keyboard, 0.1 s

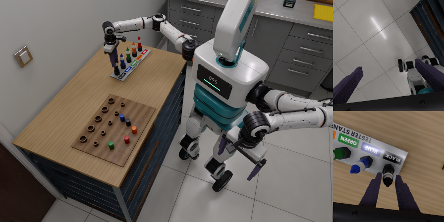R -323 1025 1229, -1 100 1, -25 1 -97, 33. L 272 822 410, 0 100 0, -67 0 74, 128. Base. Camera 1129, 1 78 63, 100 -1 0

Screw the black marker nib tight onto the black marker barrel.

R> q12 x1
